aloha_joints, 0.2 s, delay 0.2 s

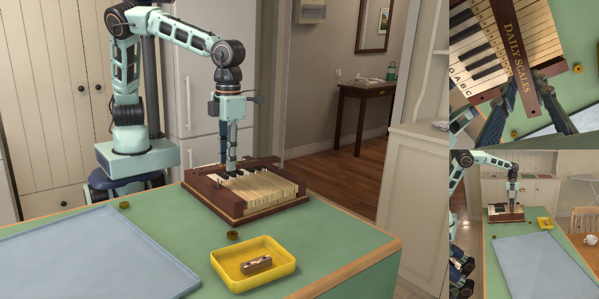R joints 19 28 44 89 -20 71 -53, 525 104 140, -1 -1 -100, 99 -16 0, 31. Torso joints 303. Base. Camera 1254 -379 472, -79 52 -32, 55 84 0
[0.340, 0.489, 0.763, 1.556, -0.356, 1.247, -0.932, 0.22, 0.303, 0.000, 0.000, 0.000]

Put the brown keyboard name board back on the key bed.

[0.273, 0.556, 0.819, 1.530, -0.418, 1.247, -0.955, 0.01, 0.302, 0.000, 0.000, 0.000]
